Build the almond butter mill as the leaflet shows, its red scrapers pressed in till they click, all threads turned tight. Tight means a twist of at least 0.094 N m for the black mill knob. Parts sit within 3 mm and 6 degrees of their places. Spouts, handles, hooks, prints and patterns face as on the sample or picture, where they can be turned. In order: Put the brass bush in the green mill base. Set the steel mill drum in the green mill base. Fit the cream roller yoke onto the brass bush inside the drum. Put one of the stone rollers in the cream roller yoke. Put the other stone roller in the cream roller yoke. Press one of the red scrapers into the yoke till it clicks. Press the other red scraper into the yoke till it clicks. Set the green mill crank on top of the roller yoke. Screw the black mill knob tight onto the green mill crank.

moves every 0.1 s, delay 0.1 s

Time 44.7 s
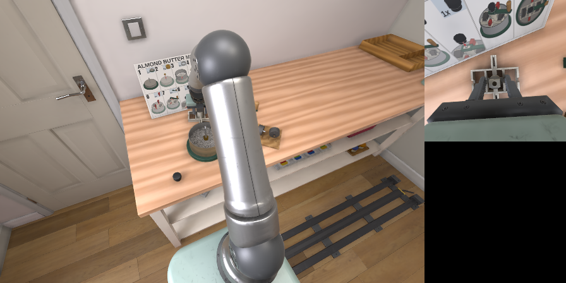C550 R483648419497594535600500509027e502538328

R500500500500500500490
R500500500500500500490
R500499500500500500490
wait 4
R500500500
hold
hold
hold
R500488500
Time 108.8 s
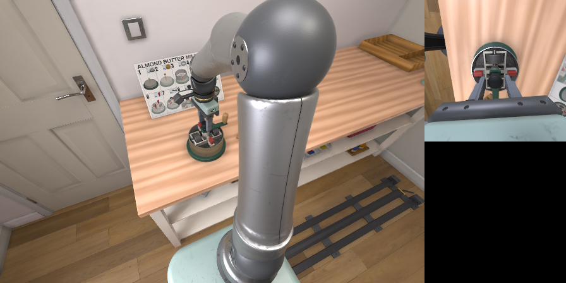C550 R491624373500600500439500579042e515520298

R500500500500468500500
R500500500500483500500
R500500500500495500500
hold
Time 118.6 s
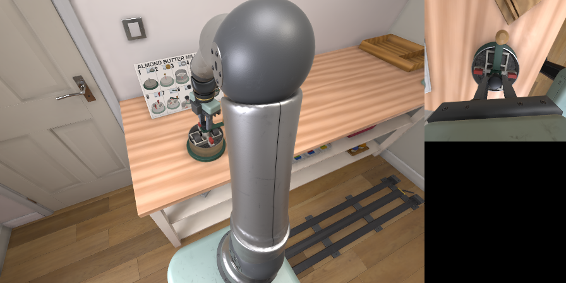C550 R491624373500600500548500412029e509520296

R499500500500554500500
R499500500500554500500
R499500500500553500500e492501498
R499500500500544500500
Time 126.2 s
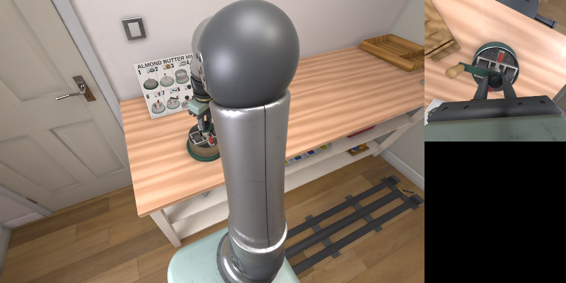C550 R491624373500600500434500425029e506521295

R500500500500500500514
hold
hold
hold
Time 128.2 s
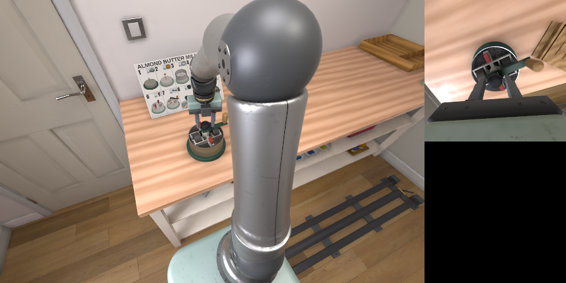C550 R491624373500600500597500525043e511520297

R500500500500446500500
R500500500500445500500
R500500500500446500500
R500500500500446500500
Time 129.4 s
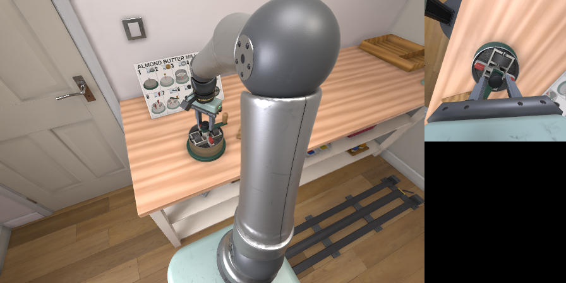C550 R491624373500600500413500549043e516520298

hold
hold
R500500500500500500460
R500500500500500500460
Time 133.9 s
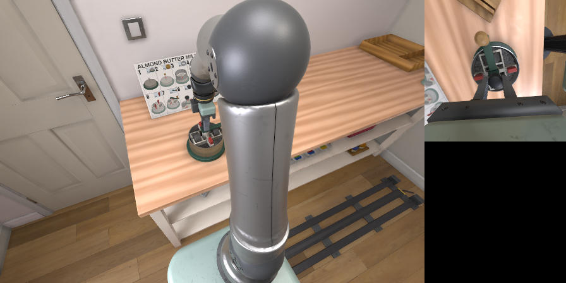C550 R491624373500600500526500403029e509521296

R501500500500503500523
hold
hold
hold
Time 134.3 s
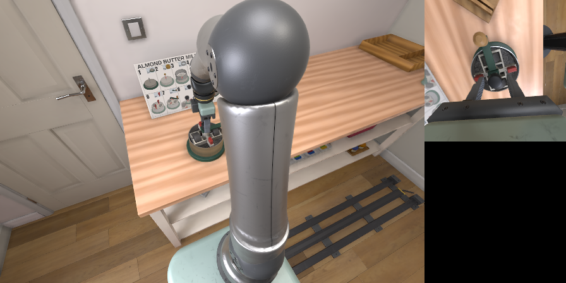C550 R491624373500600500524500403052e508521296

R500498500
R500489500
R500479499500499500500
R502467494500496500500
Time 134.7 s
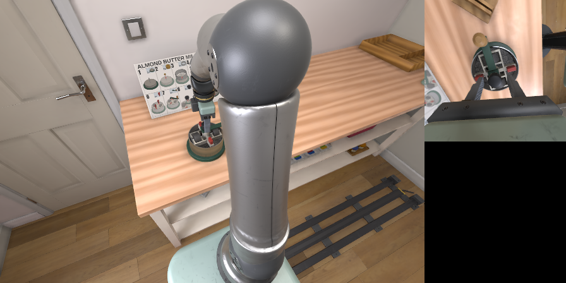C550 R491622373500600500523500403052e509520295

R503460489500492500500
R505464482500487500500
R506472479500485500500
R505480481500488500500
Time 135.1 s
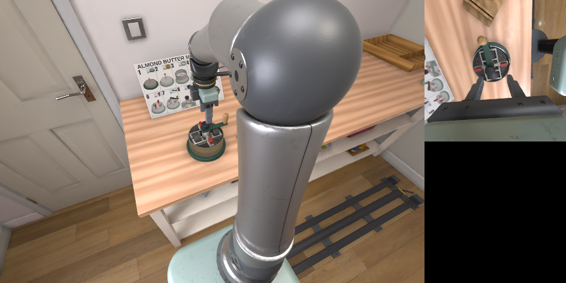C550 R493607368500600500535500406052e515517285

R504487487499491500500
R502494494
R500498499500499500500
hold
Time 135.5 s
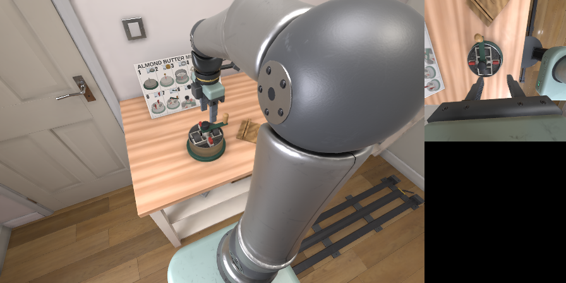C550 R495600362500600500547500412052e519516278

hold
hold
hold
hold
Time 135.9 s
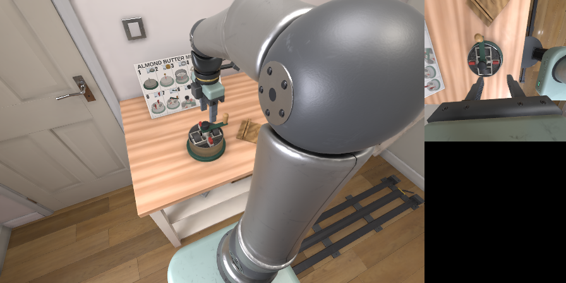C550 R494600362500600500548500412052e519516278

hold
hold
hold
hold
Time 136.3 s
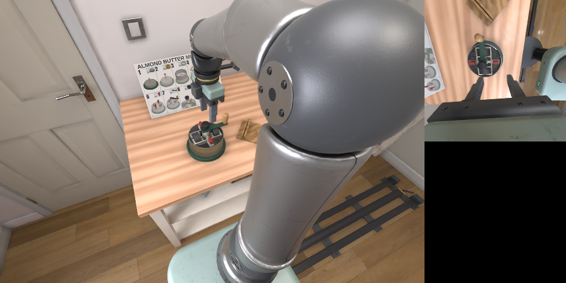C550 R494600362500600500548500412052e519516278

done
